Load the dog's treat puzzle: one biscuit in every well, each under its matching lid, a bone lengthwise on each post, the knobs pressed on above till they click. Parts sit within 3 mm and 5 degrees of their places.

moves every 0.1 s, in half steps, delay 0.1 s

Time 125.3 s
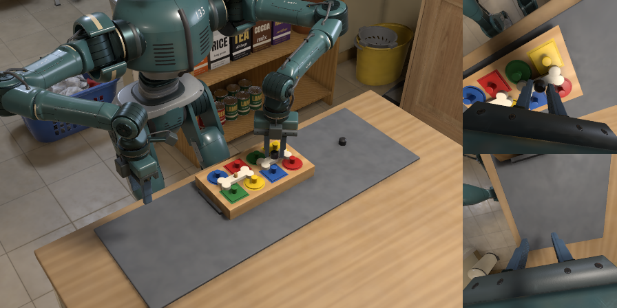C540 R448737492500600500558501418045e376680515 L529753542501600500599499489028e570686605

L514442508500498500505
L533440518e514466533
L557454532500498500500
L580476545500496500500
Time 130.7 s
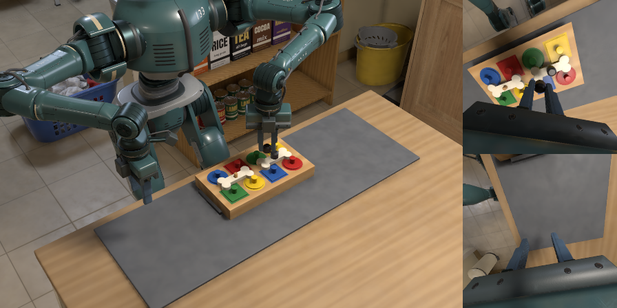C540 R448737492499600500558501418045e376680515 L521743535501600500600499498021e564680599

L413508448
L431512459
L455518473
L479522487
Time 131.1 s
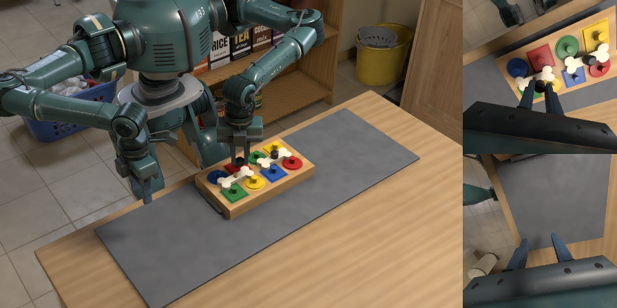C540 R447737492500600500558501418045e376680515 L505745526501600500600499498021e550682585

L494522497
L498514501
L500506500
hold
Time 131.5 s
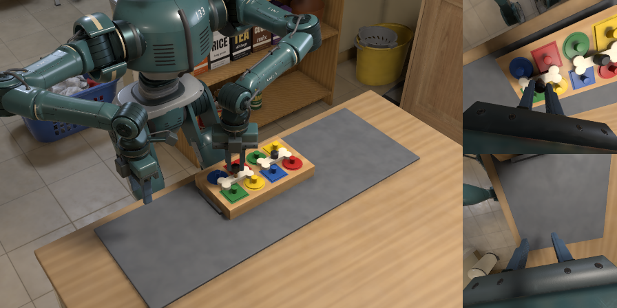C540 R448737492500600500558501419045e376680515 L502749524501600500600499498021e548685583

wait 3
L500512500e501498502
L501522502
L501524502
L500520500
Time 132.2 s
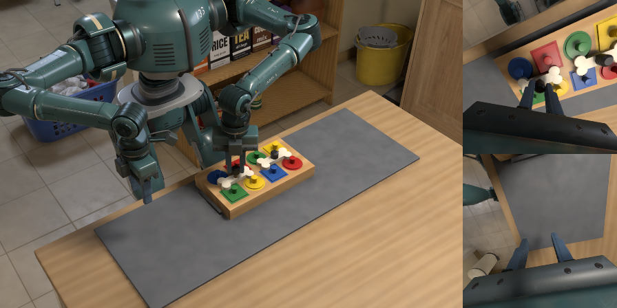C540 R448737492500600500558501418045e376680515 L502751524501600500600499498021e548685583

hold
L500504500
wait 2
L500506500
L500510500
L500516500
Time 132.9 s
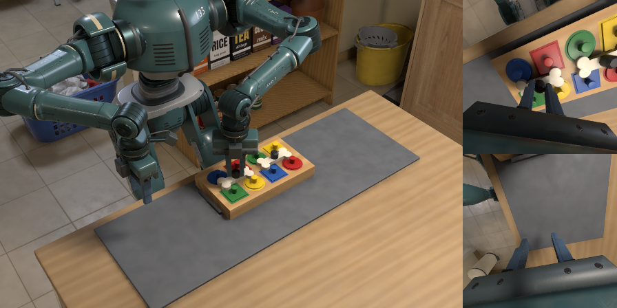C540 R447737492500600500558501418045e376680515 L502753524501600499600499498021e548686583

L500520500
hold
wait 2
L500526500
L501530502
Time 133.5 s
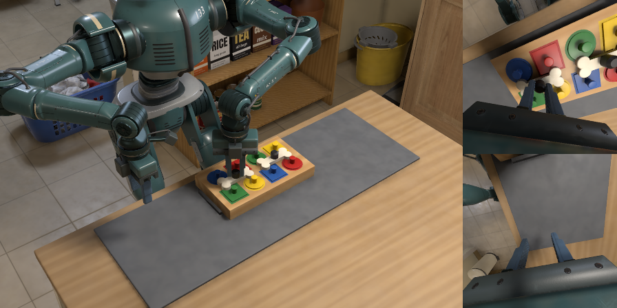C540 R447737492500600500558500418045e376680515 L502753524501600499600499498021e548686583

L501530502
hold
hold
hold
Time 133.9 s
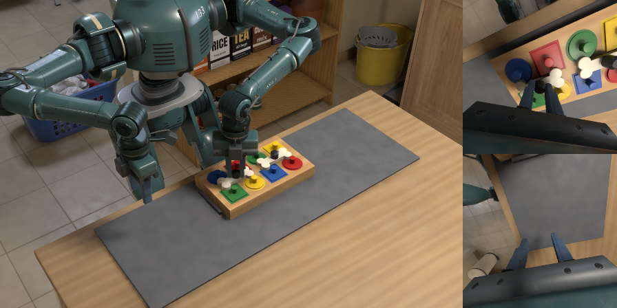C540 R447737492500600500558500418045e376680515 L502754524501600499600499498021e548687583

L500512500
L500502500
L500498500
L500496500
hold
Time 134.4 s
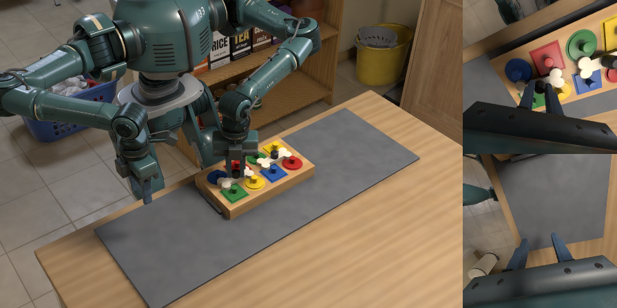C540 R448737492500600500558501418045e376680515 L502754524501600500600499498021e548687583

hold
hold
L500496500500500500510
L500496500500500500507
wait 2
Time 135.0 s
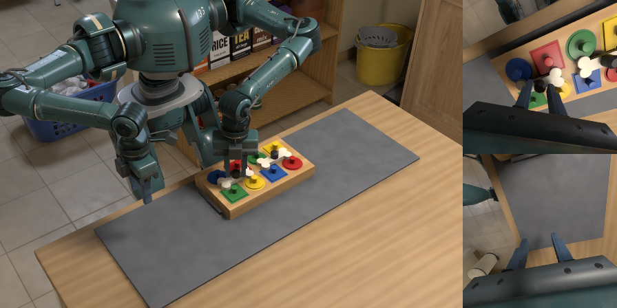C540 R448737492500600500558501418045e376680515 L502753524501600499600499498028e548687583

L500492500
L501476502
L505458504500500500532
L511444508e509464511
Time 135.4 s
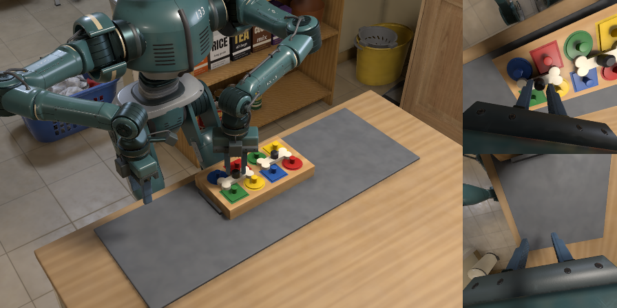C540 R448737492500600500558501419045e376680515 L502750524501600500600499498028e548686583

L529442518
L555448536
L577462551
L587476557
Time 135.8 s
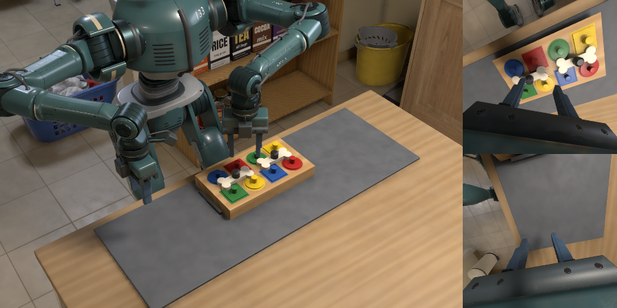C540 R447737492500600500558501418045e376680515 L508740528501600499600499498056e554679588

L580488553
L567496545e547494559
L544500530
L521500513
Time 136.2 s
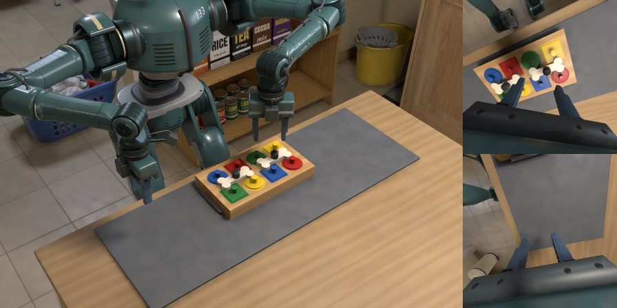C540 R448737492500600500558501418045e376680515 L526737540501600499600499498060e566678602

hold
hold
hold
hold
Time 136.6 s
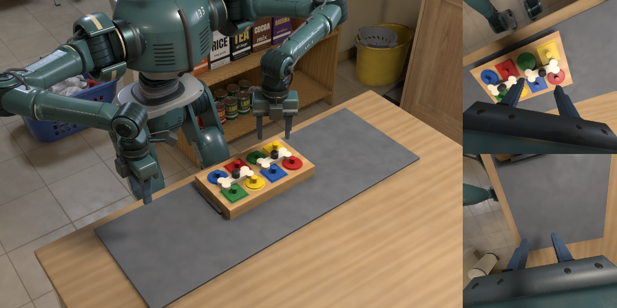C540 R447737492500600500558501418045e376680515 L527737541501600500600499498060e568677604

hold
hold
hold
hold
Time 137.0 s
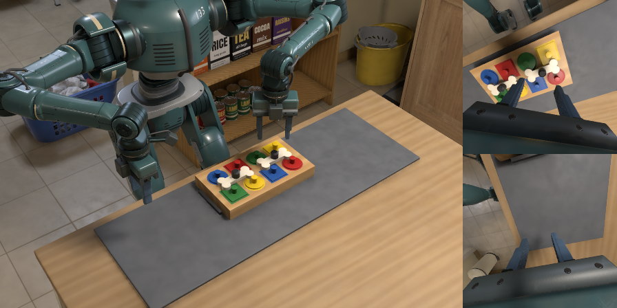C540 R448737492500600500558501418045e376680515 L527737541501600500600499498060e568677604

hold
hold
hold
hold
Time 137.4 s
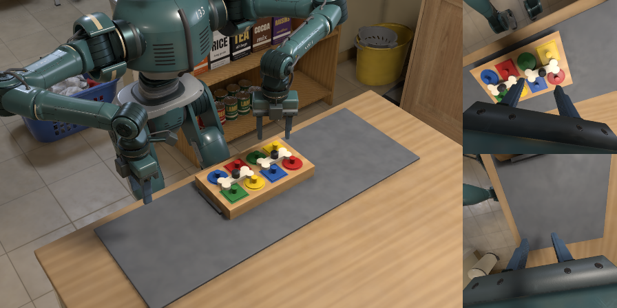C540 R448737492500600500558501418045e376680515 L527737541501600500600499498060e568677604

done
